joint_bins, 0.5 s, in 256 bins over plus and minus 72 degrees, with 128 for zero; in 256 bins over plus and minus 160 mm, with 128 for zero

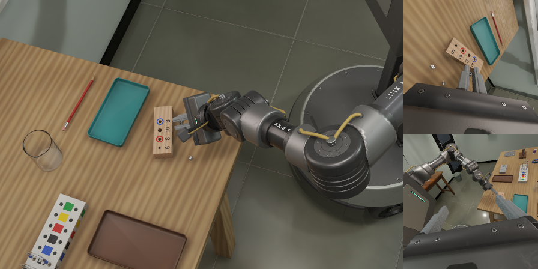R joints 81 58 -35 119 -63 37 -82, 442 -188 416, 7 91 -40, 99 -11 -8, 110. L joints 97 33 -117 103 -25 -19 -22, 634 116 84, 52 -46 -72, -4 -85 52, 9. Torso joints 678. Camera 657 813 1378, -4 -45 -89, -95 29 -10

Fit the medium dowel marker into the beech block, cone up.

128 128 128 128 128 128 128 255 119 132 125 123 159 124 78 1 128
